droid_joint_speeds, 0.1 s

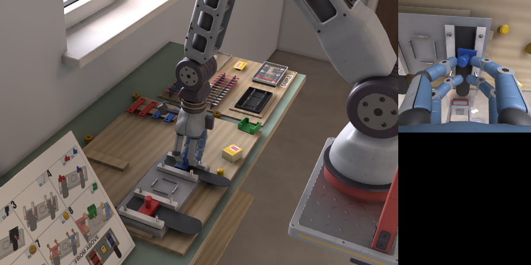R joints 2 39 130 0 11 84, 668 -18 75, 1 0 -100, 7 -100 0, 21, tips 19 -19 147, 18 18 146, -18 10 143, -18 -11 142. Torso joints 462. Camera 245 1003 899, 30 -77 -56, -91 -40 6

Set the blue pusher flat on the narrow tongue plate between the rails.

[-0.01, -0.01, 0.00, 0.00, 0.01, 0.01, 0.84, 0.000, 0.000, 0.000, 0.000, 0.000, 0.000, 0.000, 0.031, 0.020, 0.000, -0.034, 0.020, 0.000]
